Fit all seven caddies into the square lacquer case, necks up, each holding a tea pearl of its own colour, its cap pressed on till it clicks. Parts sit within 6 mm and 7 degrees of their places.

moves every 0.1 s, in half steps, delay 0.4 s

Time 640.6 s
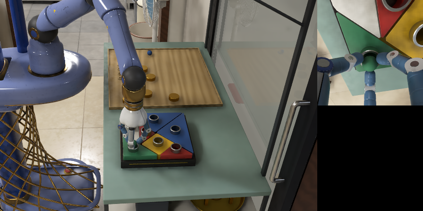C535 R486713503500600500580500440024t500479645i517510645m482510645e454607565

R498482507t500497501i503502501m497502501
R496480531t500493501i507504501m493504501
R492484558
R488488584t500495500
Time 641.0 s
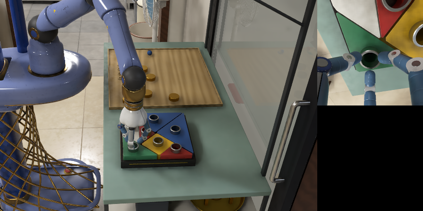C535 R486712503500600500580500440030t500476646i520511646m480511646e454607565

R485492602
R483494613
R482496616
R484498615
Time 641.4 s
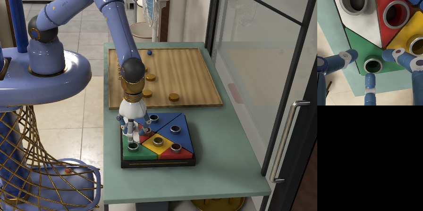C535 R485709512500600499580499440044t500470647i526515647m474515647e452602569

R484498615
R484498615
R484500615
R484502615502502499500
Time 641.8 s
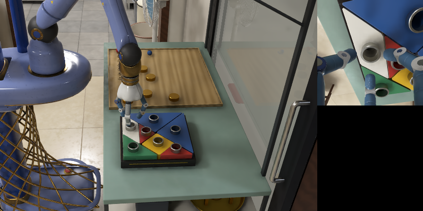C535 R481708535501600499580499440046t500469647i527516647m473516647e446592583

R484502615e468482555
R484502615e467484553
R484502615
R484502615
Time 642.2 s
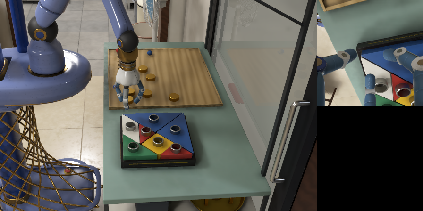C535 R478708559501600499580499440046t500469647i527516647m473516647e439585595

R484502615
R484504615
R484504615
R484504615
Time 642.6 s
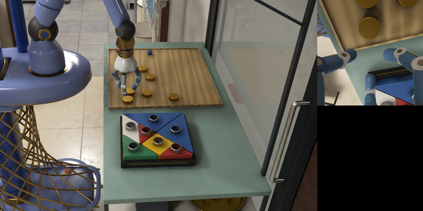C535 R475709583501600499580499439046t500469647i527516647m473516647e432582606

R482504616503500501500
R482506616
R484506615
R484506615
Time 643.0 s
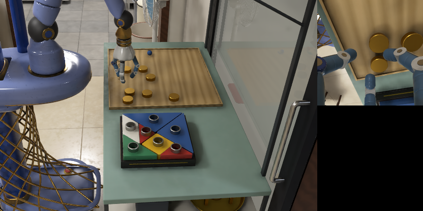C535 R471710607501600499580499439046t500469647i527516647m473516647e426580615

R484506615
R484506615502502499500
R484508615
R482508616
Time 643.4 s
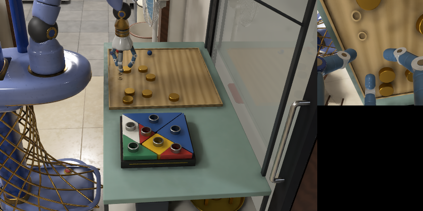C535 R468711631500600499580499439046t500469647i527516647m473516647e422581624

R484510615503500501500e484528558
R483512613e484532558
R483512613e485534556
R482514611e487536555
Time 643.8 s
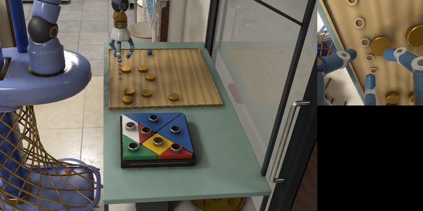C535 R464712655501600499579499439046t500469647i527516647m473516647e418585636

R485518606e488540552
R487526589
R492532564
R497532535
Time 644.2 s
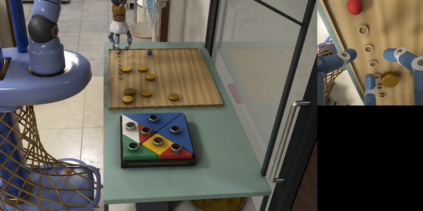C535 R460715679500600499579499439046t500469647i527516647m473516647e415592648

R500530513
R500520500
hold
hold
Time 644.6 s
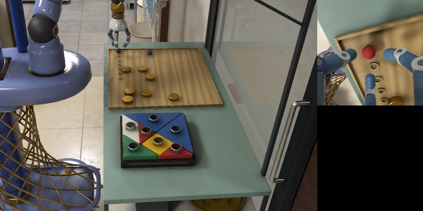C535 R458721696500600499579499439046t500468647i527516647m473516647e413601659

R502498499
hold
hold
R500506500
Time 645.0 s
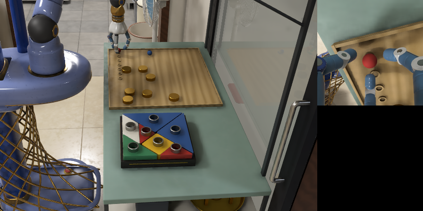C535 R458724696500600499579499439046t500468647i527516647m473516647e414603661

R497512499503500501500t500503500i497498500m503498500
R499510498t500508500i492496500m508495500
Rt500512500i489494500m511493500
Rt500507500i495497499m505497499
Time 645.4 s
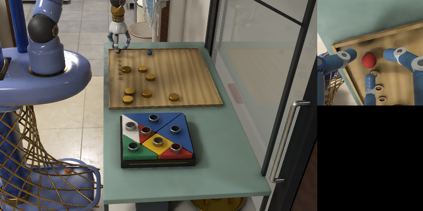C535 R458724696500600499579499439046t500468647i527516647m473516647e414603661

Rt500507498i490494496m510494496
Rt500502500i498499500m503498500
Rt500504498i496497498m505497498
Rt500514494i485491492m516491491
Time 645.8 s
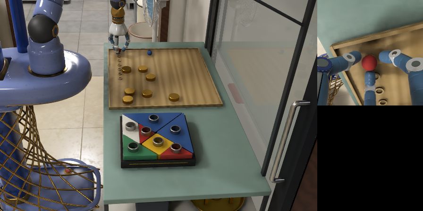C535 R458726696500600500579500439028t500478647i519511647m481511647e415604661

R500498500t500520489i476486484m524486483
R500488500i478487486m523487485
R500476494t500518491
R507468470t500518491i478487485m522486485
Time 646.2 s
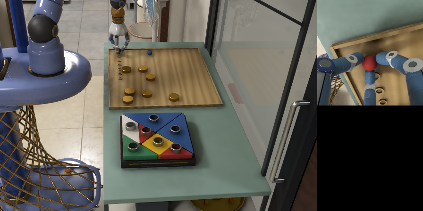C535 R458726696500600501579500439021t500481646i516509646m484509646e415604661

R513464443t500519490i477487484m523486484
R520466415i476487484
R523470399t500520489i475486483m525485482
R525476391
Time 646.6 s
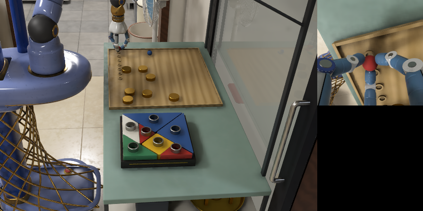C535 R458722695500600501579500439018t500482645i515509645m486509645e415602660

R526480388
R526484388
R525486386
R525488386
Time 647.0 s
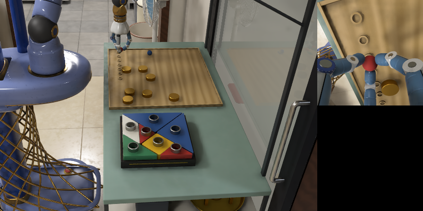C535 R462716677500600501579501439018t500482645i515509645m486508645e416593650

R525490386
R526490388497502499500
R526490388e515490461
R526492388
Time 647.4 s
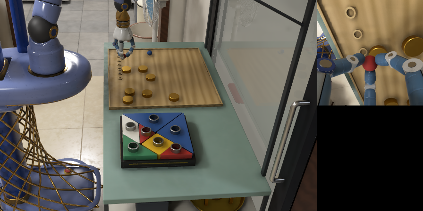C535 R467713654500600501579501439018t500482645i515509645m486508645e420586637

R528492387498500501500
R525494386
R525494386
R525494386
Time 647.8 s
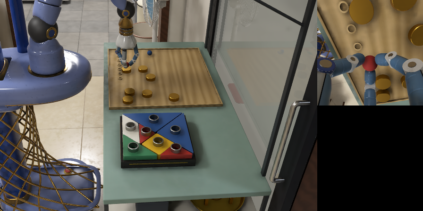C535 R472711631500600501579501438018t500482645i515509645m486508645e424583626

R526494388
R526494388
R526496388
R525496386
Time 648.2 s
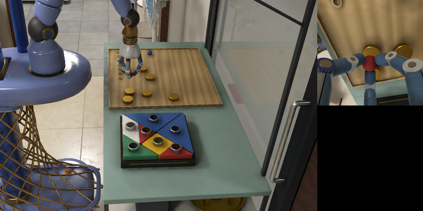C535 R478709607500600501579501438018t500482645i515509645m486508645e429582617

R523496387
R524496389
R526496388
R526498388
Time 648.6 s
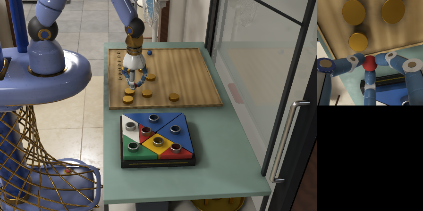C535 R483708584500600501579501438018t500482645i515509645m485508645e435584608

R523498387e538530456
R523498387e537534454
R525496391497500499500e533536447
R523498399
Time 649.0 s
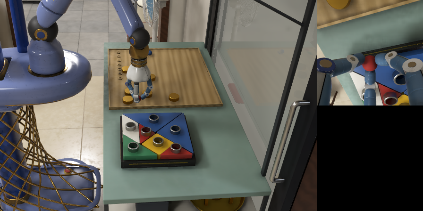C535 R488707560500600501579501438018t500482645i515509645m485508645e443588598

R520498413
R513500439
R508500461
R504498482
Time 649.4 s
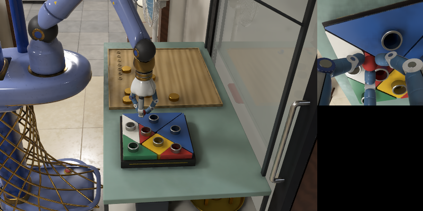C535 R493707537500600501579501438018t500482645i515509645m485508645e451595587

hold
hold
hold
R501506502
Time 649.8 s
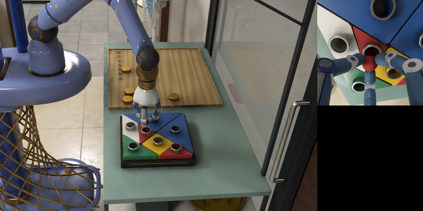C535 R496707525500600501579500438018t500482645i515509645m485508645e454600579

R503512501
R503522501
R503526501t500515492i481488488m520488487
R501524502t500505498i493496497m507496497
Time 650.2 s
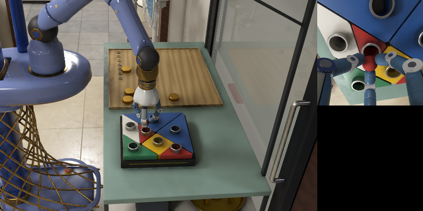C535 R496707525500600500579500438018t500482645i515509645m485508645e454600579

R500516500t500499500i500501500m499500500
R500508500t500499500i501501500m499501500
Rt500499500i501501500m499501500
Rt500498500i502501500m499501500
